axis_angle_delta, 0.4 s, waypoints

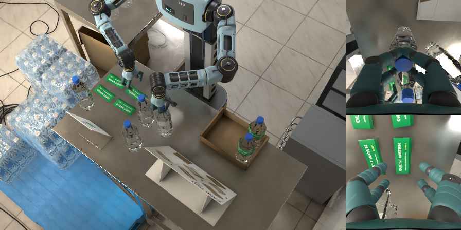R 443 -69 121, 0 0 -100, -100 5 0, 55, tips 18 -36 131, 19 36 131, -19 36 131, -19 -36 131. L 535 208 261, -1 0 -100, 100 -1 -1, 0, tips 20 4 129, 19 -6 130, -19 -10 130, -19 10 130. Base. Camera 1164 836 1840, -35 -31 -88, -59 80 -5

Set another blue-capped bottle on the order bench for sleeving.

right position: 0.0 0.0 0.0; gripper: 5.6; thumb: 0.0 0.0 0.0; index: 0.0 0.0 0.0; middle: 0.0 0.0 0.0; ring: 0.0 0.0 0.0
left position: -0.2 0.0 2.1; rotation: 0.70 -0.71 -0.10 0.1; thumb: -0.1 -2.3 -1.5; index: 0.0 3.6 -2.8; middle: 0.0 3.5 -2.5; ring: 0.0 -3.5 -2.5
base: 0.0 0.0 0.0
